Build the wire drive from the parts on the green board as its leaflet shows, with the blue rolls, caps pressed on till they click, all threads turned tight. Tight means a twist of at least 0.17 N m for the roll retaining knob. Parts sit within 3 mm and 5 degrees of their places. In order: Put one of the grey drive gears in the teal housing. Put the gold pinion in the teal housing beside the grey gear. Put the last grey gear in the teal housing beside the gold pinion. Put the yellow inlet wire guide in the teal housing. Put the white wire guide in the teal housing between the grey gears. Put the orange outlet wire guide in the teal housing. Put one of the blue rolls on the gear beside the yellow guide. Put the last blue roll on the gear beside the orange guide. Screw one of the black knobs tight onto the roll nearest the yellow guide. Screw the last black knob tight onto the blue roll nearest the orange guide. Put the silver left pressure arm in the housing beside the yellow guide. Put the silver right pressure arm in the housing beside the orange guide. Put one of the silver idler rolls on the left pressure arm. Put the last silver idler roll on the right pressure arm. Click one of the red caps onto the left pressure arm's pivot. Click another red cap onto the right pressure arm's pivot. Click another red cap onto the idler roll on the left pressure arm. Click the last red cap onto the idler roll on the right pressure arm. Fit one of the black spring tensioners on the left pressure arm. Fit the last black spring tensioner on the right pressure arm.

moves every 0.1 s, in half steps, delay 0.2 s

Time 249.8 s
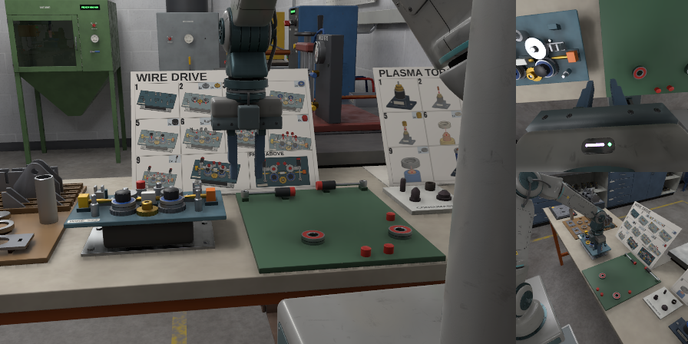C515 R496560457499600500599501513030e516450388

R617538457e541482505
R609542461
R592540467
R573534472
R553528480
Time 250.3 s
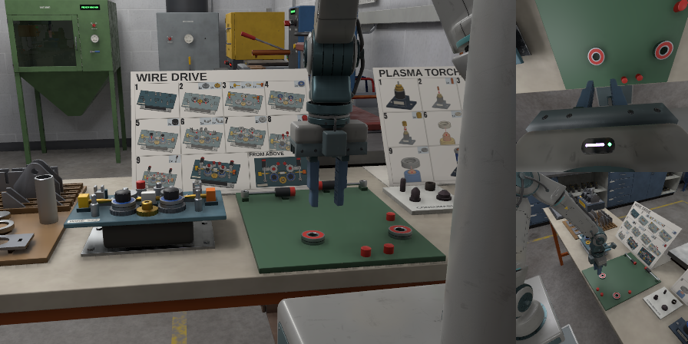C515 R525567447500600500599500513030e528444388

R535524488
R517516494
R505508498
hold
R500502500
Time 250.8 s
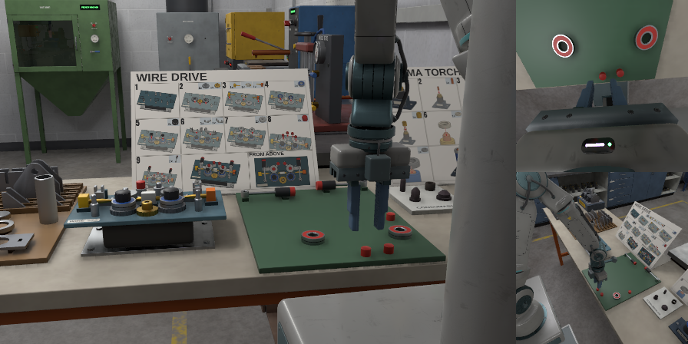C515 R540576441500600500599500513030e533444392

hold
hold
hold
R502508501
R502520501
R502532501
